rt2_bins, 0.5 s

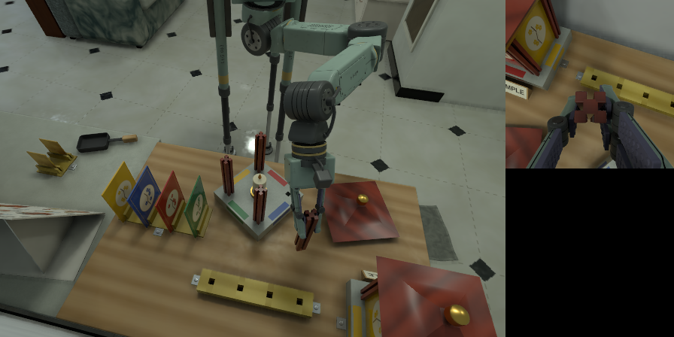R 904 -5 220, 56 0 -83, 1 -100 0, 22. Base. Camera 1129 -158 724, -60 9 -79, 13 99 2

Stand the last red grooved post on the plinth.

0 56 136 128 129 128 198 255 128 128 128
